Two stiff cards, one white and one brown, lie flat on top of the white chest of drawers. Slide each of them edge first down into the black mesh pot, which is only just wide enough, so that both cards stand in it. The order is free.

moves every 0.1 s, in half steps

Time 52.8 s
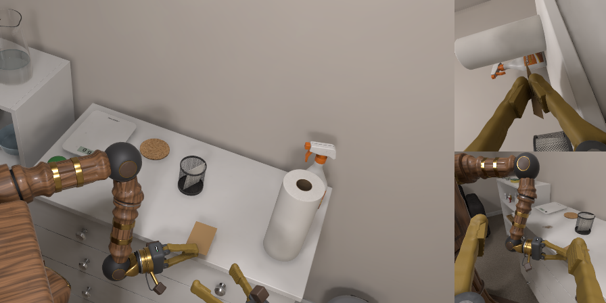C544 R528733397435507576574530561100e515678319 L524788451594500534500600500000e467717458

hold
hold
hold
L498492504496496498500
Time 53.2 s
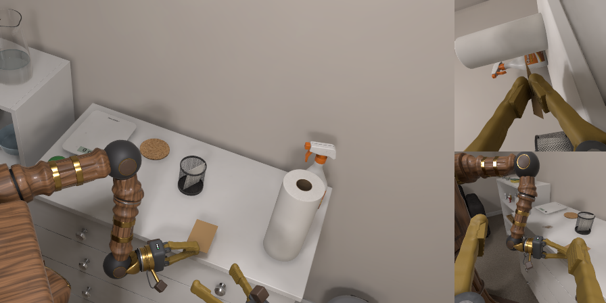C544 R528733397435507576574530560100e515678319 L524788452594500534500600500000e466716458

L497482509491494497500
L500464522481488496500
L499450532471484495500
L501438542462480493500e470448538
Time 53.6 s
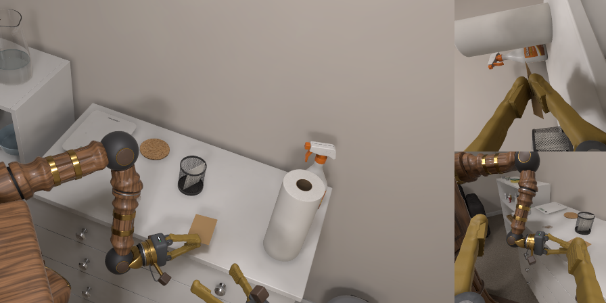C544 R528733397435507576574530561100e515678319 L524782456591502541503599488000e464713462

L500432548460478493500e463444543
L499428553459476491500e455444548
L498426556457476492500
L496428560456476490500
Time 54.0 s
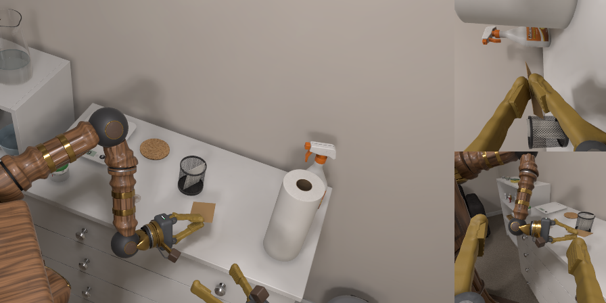C544 R528733396435507576574530561100e515678319 L525772464586509550509594468000e457702470

L495428563456476490500
L493432566457476489500
L491432568457476489500
L489436569457476489500
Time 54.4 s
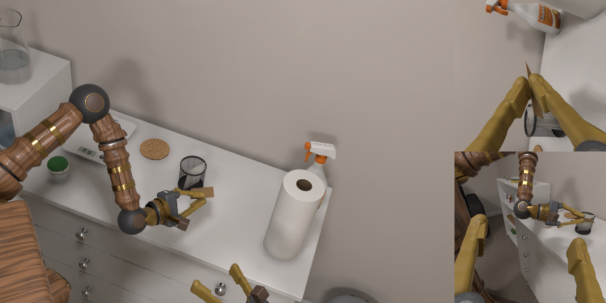C544 R528733397435507576574530561100e515678319 L524760476579519559522581446000e444694478

L489438569457478489500
L489444571456478490500
L487448572456478490500
L485452574456478490500
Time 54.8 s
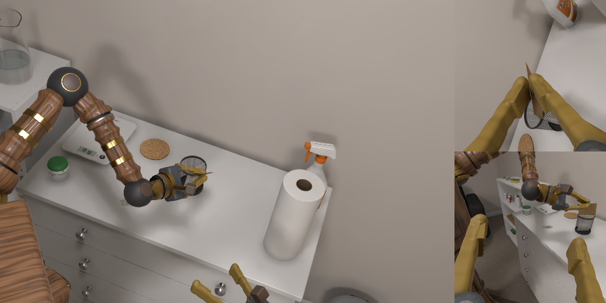C544 R528733397435507576574530561100e515678319 L522751488572530563534564431000e431689485

L485458574456478488500
L485464574456478488500
L484472575455478489500
L483480573455480489500
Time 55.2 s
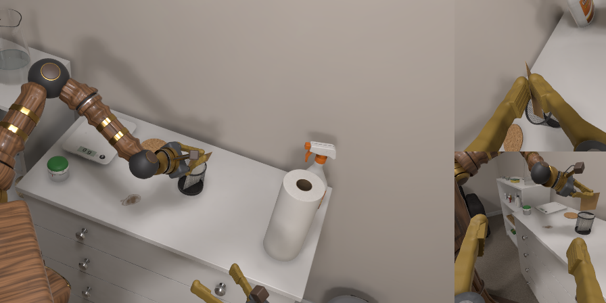C544 R528733397435507576574530560100e515678319 L520745500567541562546542422000e419688490

L482488571456480490500
L482498571457480489500
L482506568457480489500
L482514564457482489500
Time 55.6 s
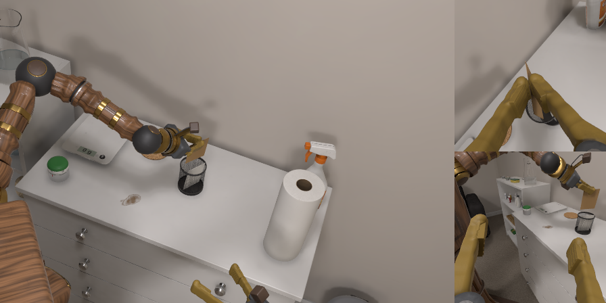C544 R528733397435507576574530560100e515678319 L518745512563552558557519420000e411691493

L481520560459482488500
L484522546466486491500
L487518532477490494500
L490510518486494497500
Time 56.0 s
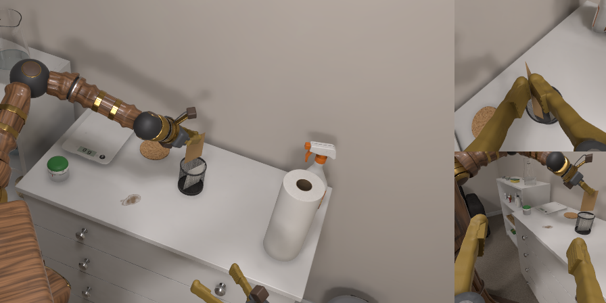C544 R528733397435507576574530560100e515678319 L516749520561559552564502423000e406694496

L493504507
hold
hold
hold
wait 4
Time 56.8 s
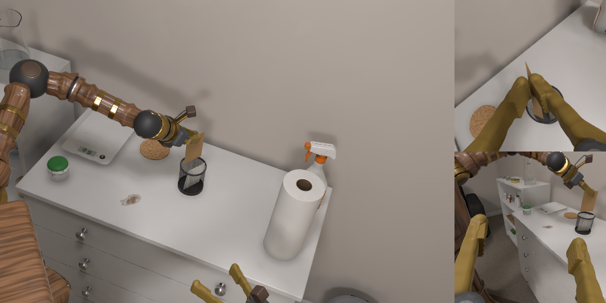C544 R528733397435507576574530560100e515678319 L516749520561560552565500424000e406694496

hold
L496502498
L497506495
L497516495
L498522497
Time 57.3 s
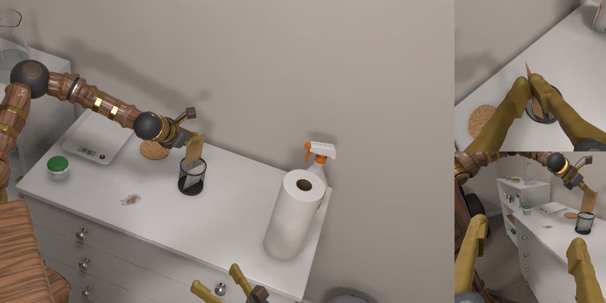C544 R528733397435507576574530560100e515678319 L516751520561560552565500424000e406695496

L496530498
L497538499
L496550500497502499500
L494562502496502498500
